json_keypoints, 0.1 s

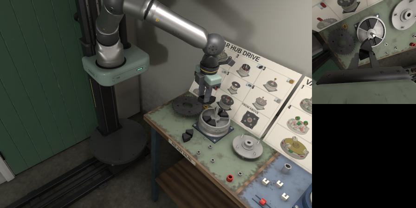R 610 101 967, 0 0 -100, 96 -28 0, 31. Base. Camera 1063 -514 1559, -59 48 -65, 62 78 1
{"arm": {"points": [610.2, 101.4, 1087.1, 586.1, 108.1, 967.0, 634.6, 94.0, 967.2]}, "base": [0.0, 0.0, 0.000]}

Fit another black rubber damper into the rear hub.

{"arm": {"points": [617.0, 114.9, 1094.1, 593.8, 112.2, 974.0, 640.8, 117.0, 974.2]}}
